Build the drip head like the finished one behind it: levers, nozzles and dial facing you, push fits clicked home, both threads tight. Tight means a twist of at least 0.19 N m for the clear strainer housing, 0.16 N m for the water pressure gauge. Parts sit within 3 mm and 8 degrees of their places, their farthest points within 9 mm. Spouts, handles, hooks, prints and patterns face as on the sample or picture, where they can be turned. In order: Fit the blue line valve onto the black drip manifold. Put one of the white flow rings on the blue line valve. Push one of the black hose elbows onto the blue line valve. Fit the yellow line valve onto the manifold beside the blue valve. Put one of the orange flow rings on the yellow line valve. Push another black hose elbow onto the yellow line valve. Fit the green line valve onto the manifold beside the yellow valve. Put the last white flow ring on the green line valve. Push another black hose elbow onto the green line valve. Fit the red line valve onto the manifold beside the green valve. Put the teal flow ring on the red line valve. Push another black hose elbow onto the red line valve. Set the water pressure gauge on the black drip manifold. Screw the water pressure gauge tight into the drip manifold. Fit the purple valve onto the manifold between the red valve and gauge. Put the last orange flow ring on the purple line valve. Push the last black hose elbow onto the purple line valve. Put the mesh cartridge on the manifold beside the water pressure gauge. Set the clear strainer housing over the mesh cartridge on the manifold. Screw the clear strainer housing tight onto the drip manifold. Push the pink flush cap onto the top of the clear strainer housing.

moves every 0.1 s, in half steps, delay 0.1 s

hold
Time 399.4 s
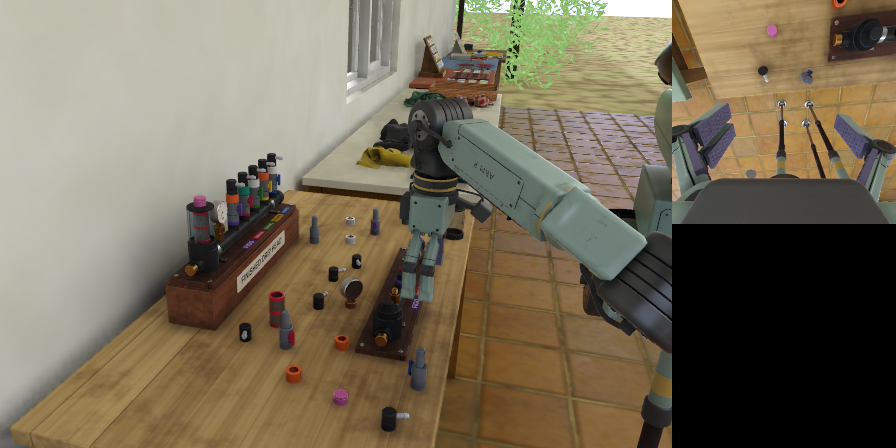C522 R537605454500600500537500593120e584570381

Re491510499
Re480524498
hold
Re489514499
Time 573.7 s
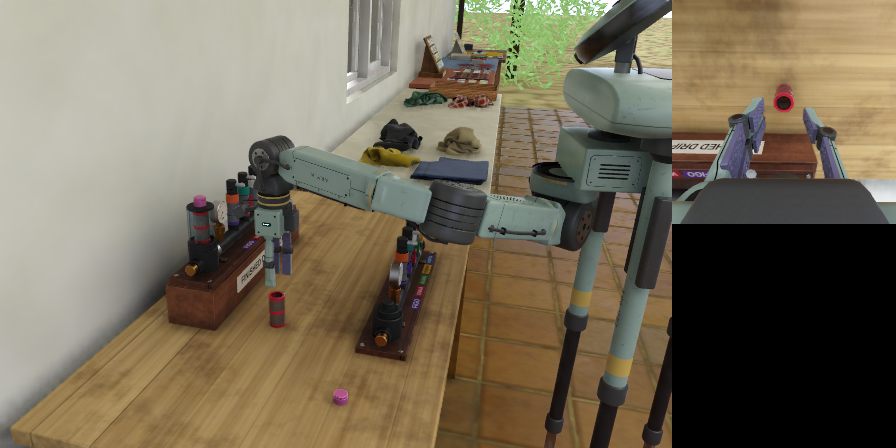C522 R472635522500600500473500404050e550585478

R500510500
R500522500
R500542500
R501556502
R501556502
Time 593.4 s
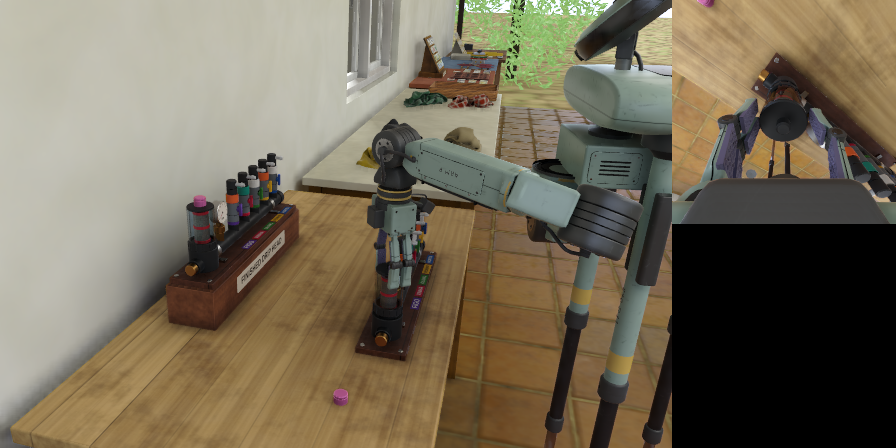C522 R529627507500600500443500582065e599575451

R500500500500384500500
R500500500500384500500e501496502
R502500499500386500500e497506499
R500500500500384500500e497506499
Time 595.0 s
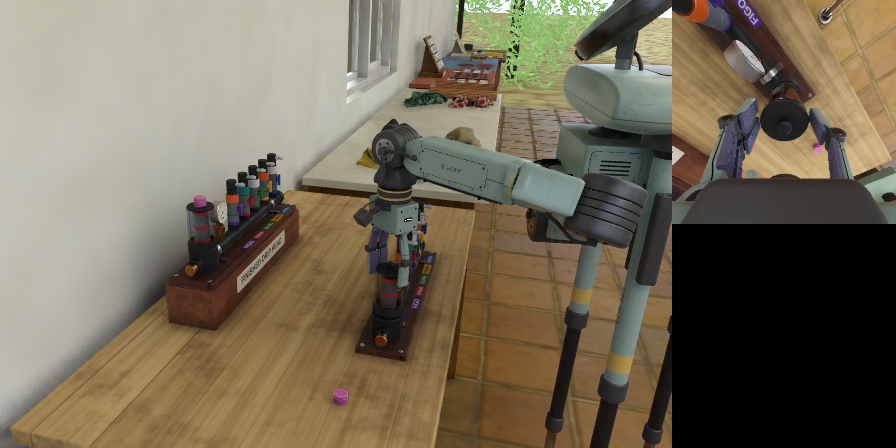C522 R529626507500600500573501431065e600574451

R500500500499386498500e497506499
R500500500500388500479e501498502
R500500500500422500500
R502500499500462500500
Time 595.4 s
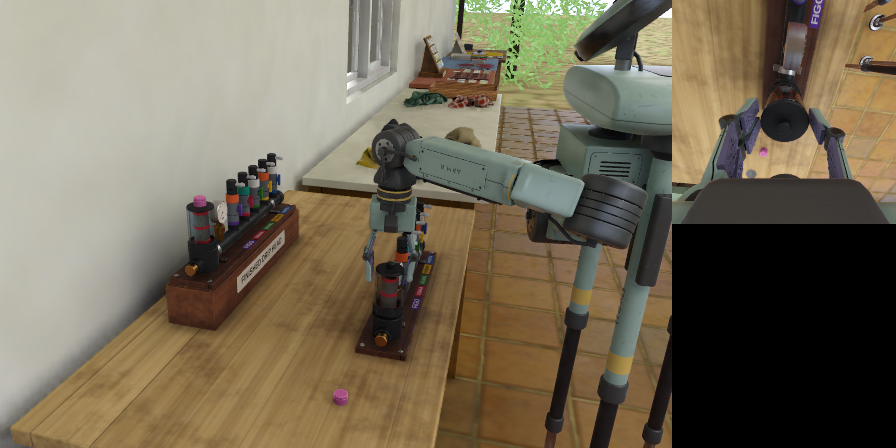C522 R529627507500600500600500497057e600573451

hold
hold
R500500500500548500500
R500500500500594500500
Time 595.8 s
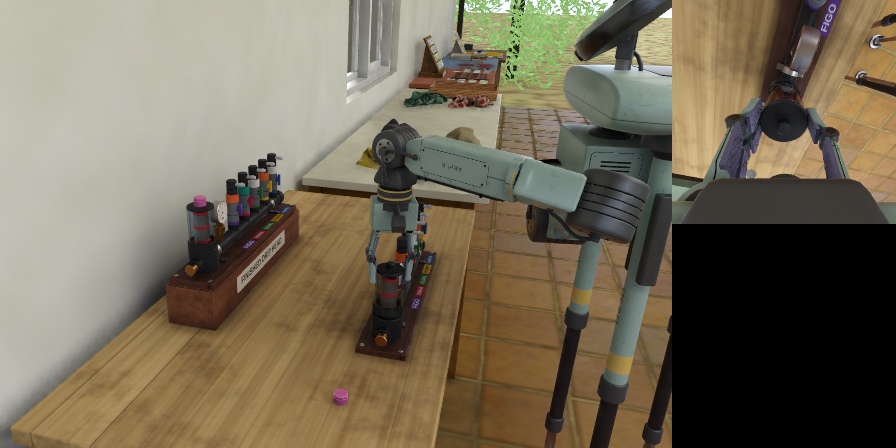C522 R529627507500600500600500491054e600574451

R500500500500616500500
R500500500500614500500
R498500501500616500500e487528494
R498500501500616500500e493510498
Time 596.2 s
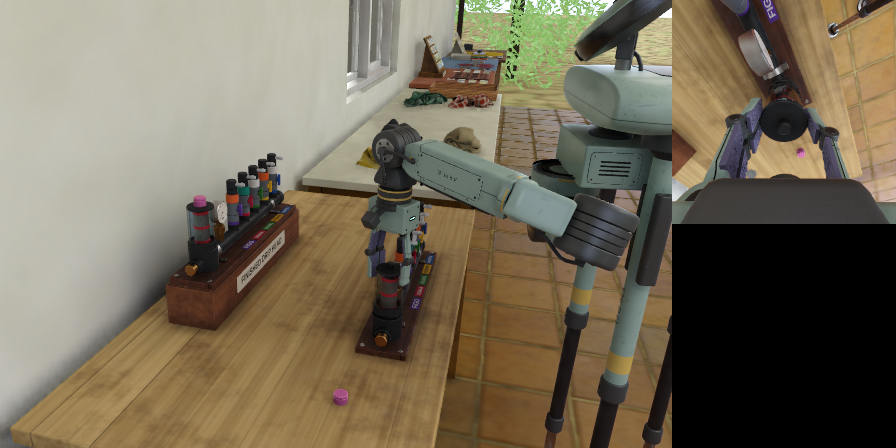C522 R529627507500600500561500421054e596583449

R498500501500618500500e500496500
R498500501502618499500e498500501
R498500501502618499500e498500501
R498500501502616499500e497506499
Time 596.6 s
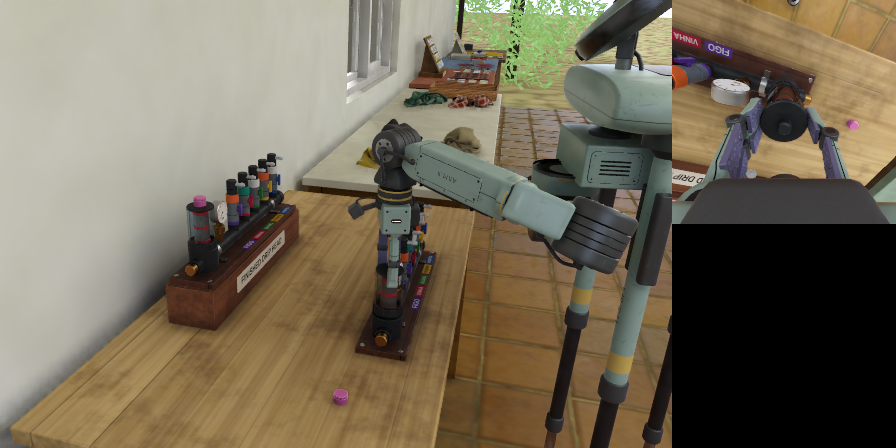C522 R529627507500600500482500402054e596583449

R498500501502616499500e498500501
R499498503502616499500e501488504
R499498503502616499500e499494503
R499498503502618499500e496500501
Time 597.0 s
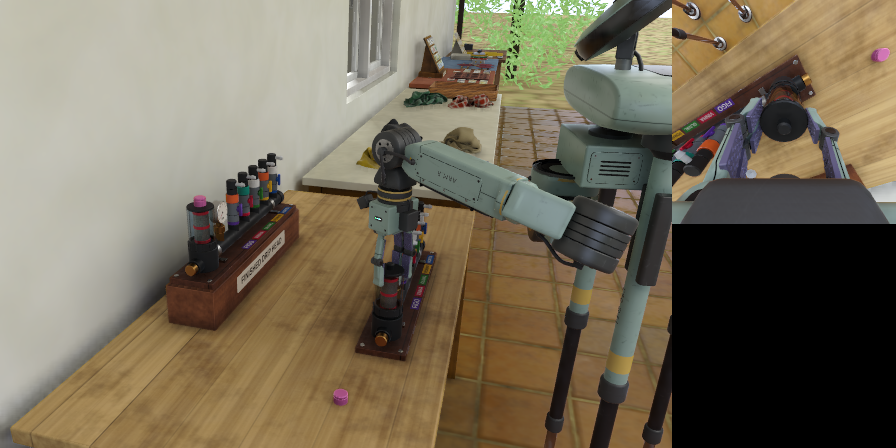C522 R529627506500600500420500439054e597582449

R499498503502616499500e496506499
R499498503500616500500e496500501
R499498503500616500500e496500501
R499498503500616500500e501488504
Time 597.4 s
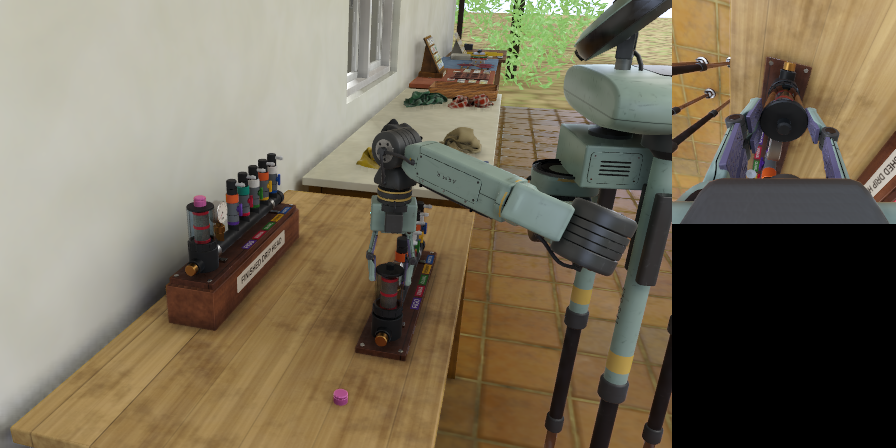C522 R529627506500600499404500528054e596583449

R501498502500616500500e499496503
R501498502500616500500e501494502
R501498502500616500500e496508499
R501496502500610500500e501494502
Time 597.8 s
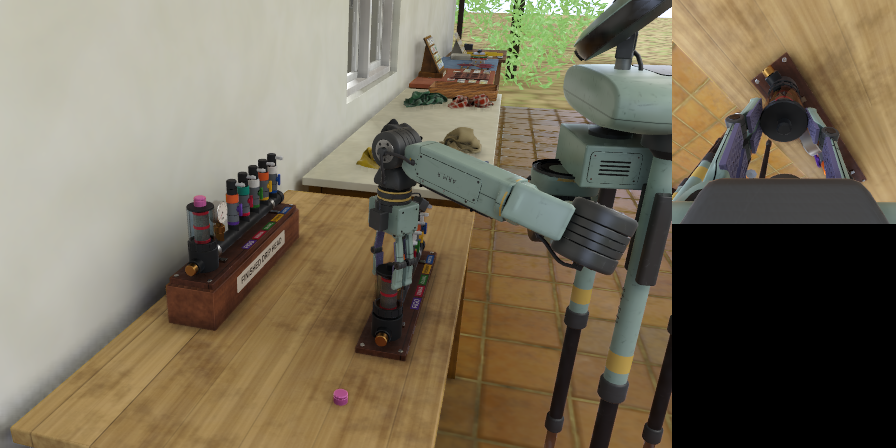C522 R529627506499600500457500590054e596583449

R501496502500576500500e503488503
R501496502500540500511
R501496502500516500500
hold
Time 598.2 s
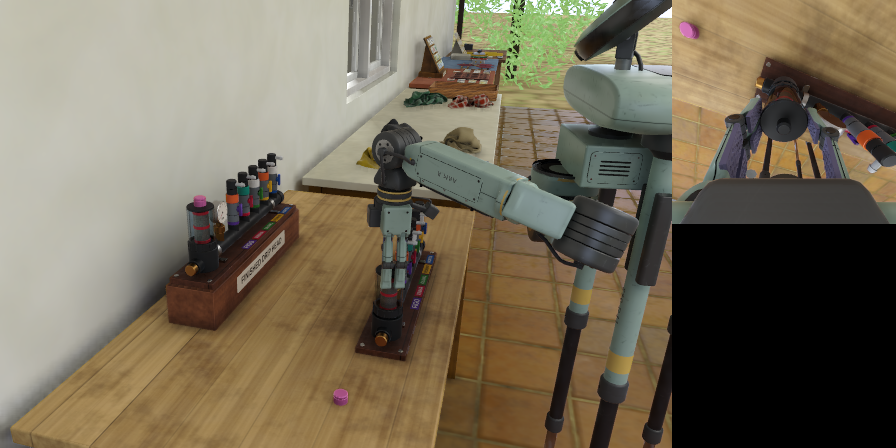C522 R529627507499600500492500600057e597582449

hold
R500502500499498498500
R500500500499494498500
R500500500500482500500
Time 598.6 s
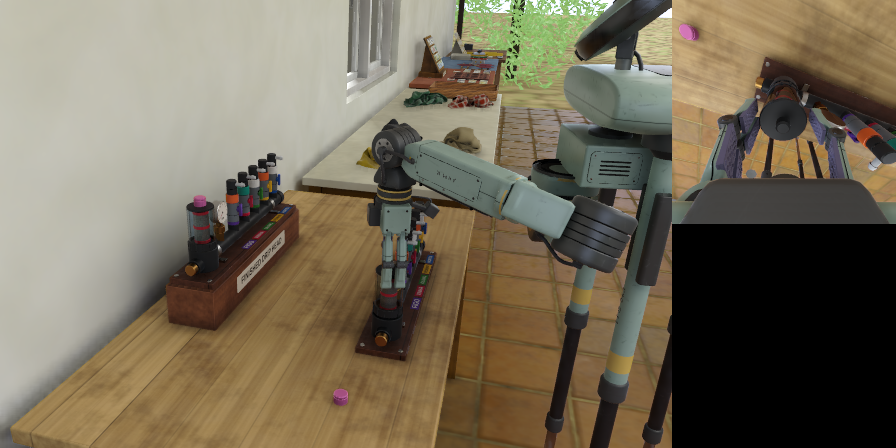C522 R529627507500600500492500600065e596582449

R500500500500444500500
R502500499500408500500
R500500500500388500500e521446514
R500500500500386500500e513470508
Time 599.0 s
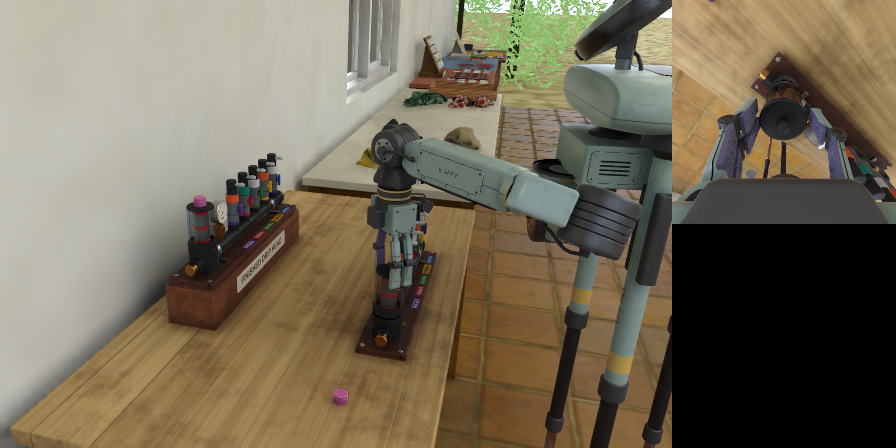C522 R529627507500600500448500585065e598578450

R499500498500386500500e505490503
R500500500500382500500e499504498
R500500500500384500500e497506499
R500500500500386500500e500502500
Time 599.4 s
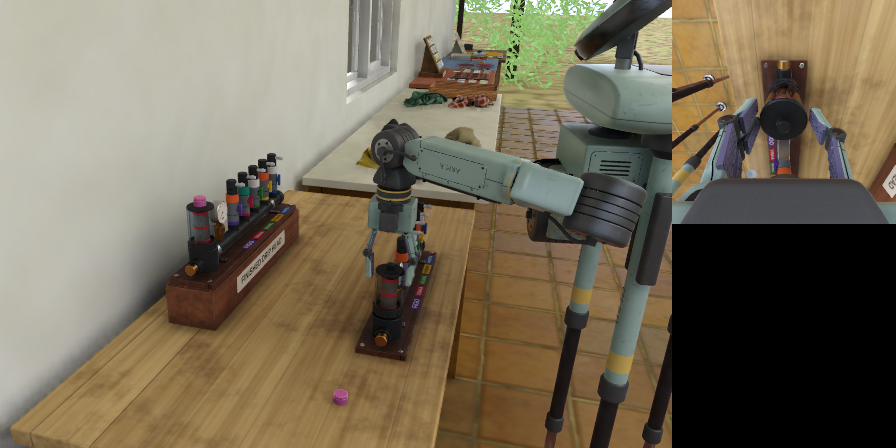C522 R529627507500600500400500509065e599574451

R500500500500382500500e501498502
R500500500500384500500e503492503
R500500500500386500500e500502500
R500500500500384500500e500500500
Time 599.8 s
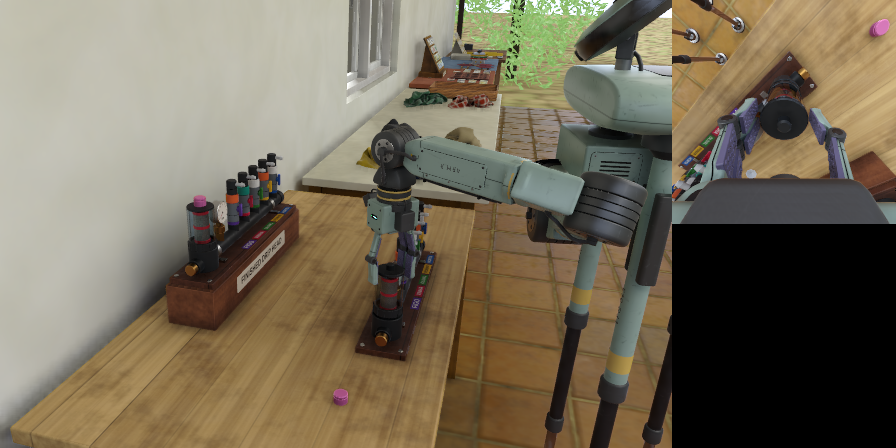C522 R529627507500600500420500439065e600573451

R500500500500386500500e499504498
R500500500499386498500e497504499
R500500500499382498500e500500500
R500500500500382500500e497506499
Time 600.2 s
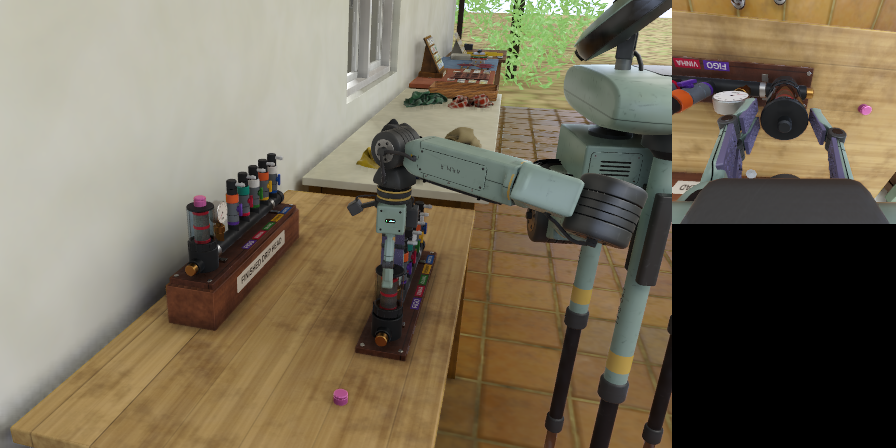C522 R529627507501600501501501400065e600574451

R500500500498384501500e504494501
R500500500500384500500e502500499
R500500500500384500500e503496501
R500500500500386500500e500500500
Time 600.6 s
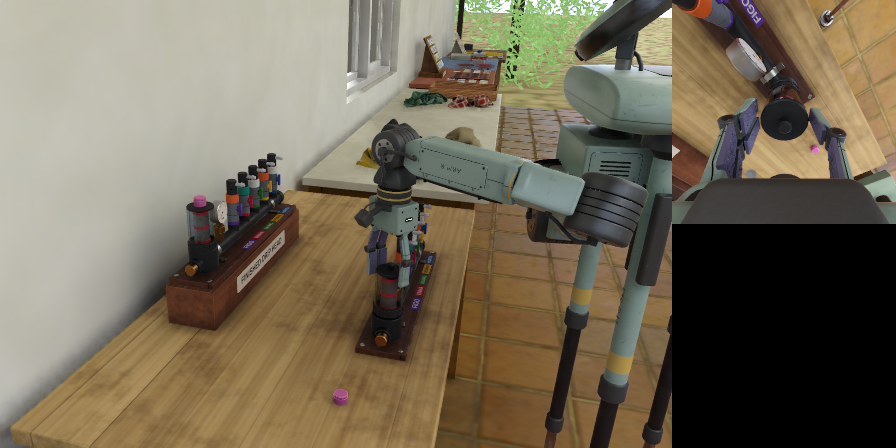C522 R529627507500600501568500427065e600574451

R500500500499386498500e497502499
R500500500500392500479e500502500
R500500500500428500500
R500500500500472500500
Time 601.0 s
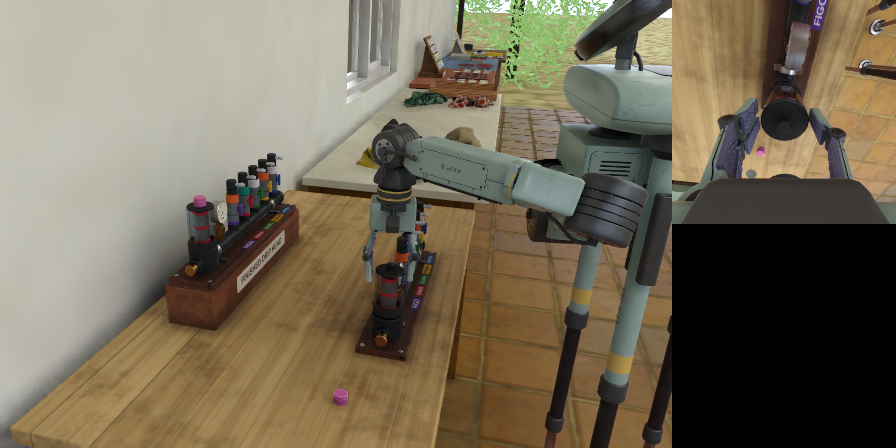C522 R529627507500600500600500499060e600573451

hold
hold
hold
hold
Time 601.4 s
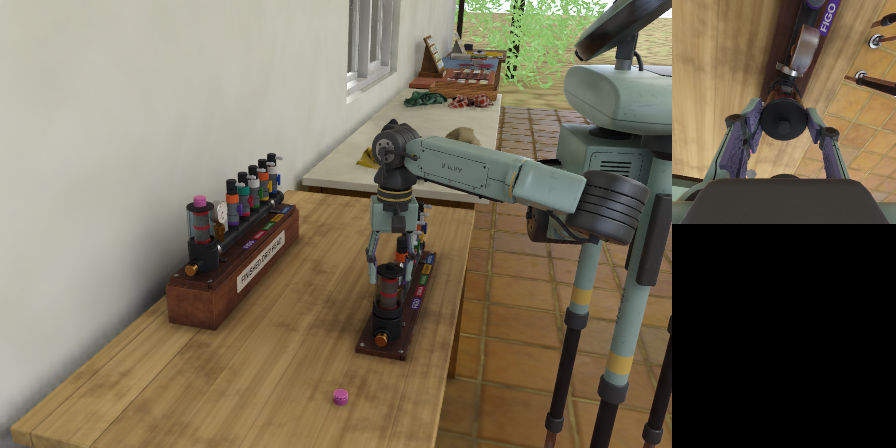C522 R529627507500600500600500502054e600573451

R500500500500546500500
R500500500500594500500
R498500501500614500500
R498500501500614500500
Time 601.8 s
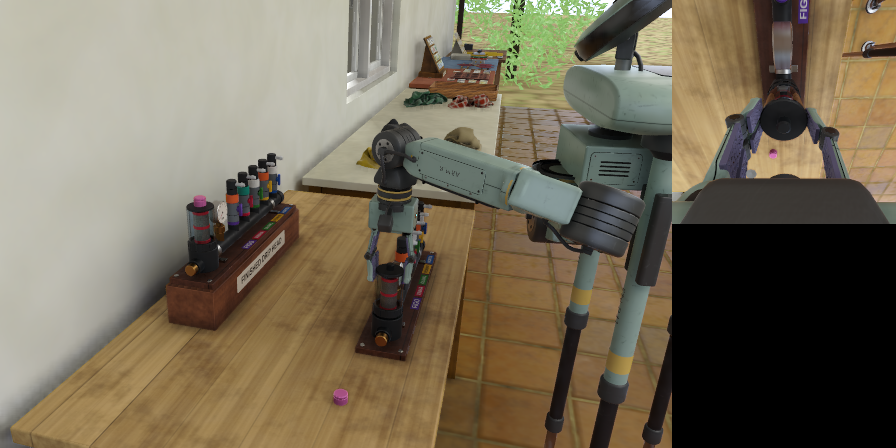C522 R529627507500600500588500452054e598579450

R498500501500618500500e489526493
R498500501500618500500e495510497
R498500501502616499500e500498500
R498500501502614499500e503492501
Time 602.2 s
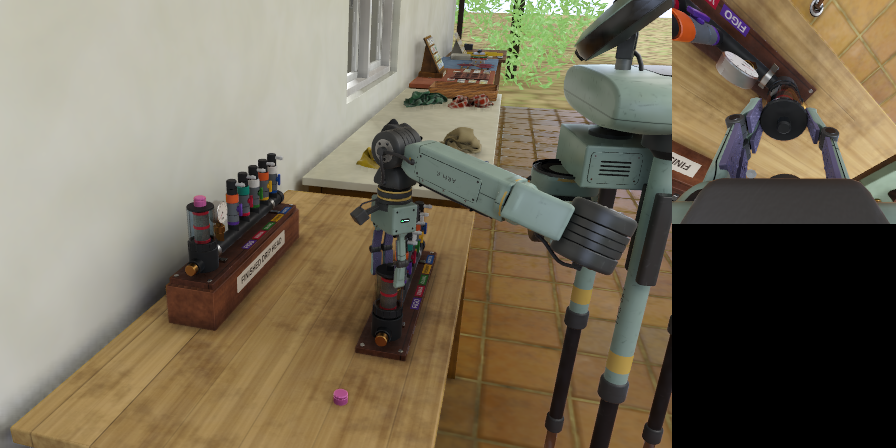C522 R529627507500600500532500405054e596583449

R498498501502616499500e500498500
R499498503502614499500e500500500
R499498503502616499500e497504499
R499498503502616499500e498500501
